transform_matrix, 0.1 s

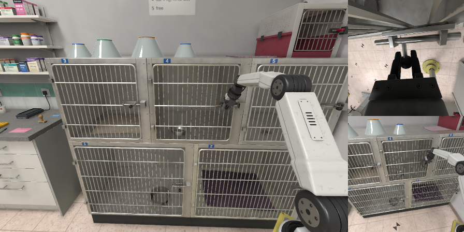R 586 -417 1185, 42 -12 -90, -70 -67 -24, 19. Camera 176 415 1485, 66 -65 -37, -70 -71 0
matrix: 0.575 -0.701 0.422 0.586 -0.730 -0.672 -0.122 -0.417 0.370 -0.238 -0.898 1.185; gripper: 0.019

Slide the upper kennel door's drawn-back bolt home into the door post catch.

matrix: 0.574 -0.701 0.422 0.579 -0.731 -0.672 -0.122 -0.427 0.369 -0.238 -0.898 1.184; gripper: 0.000
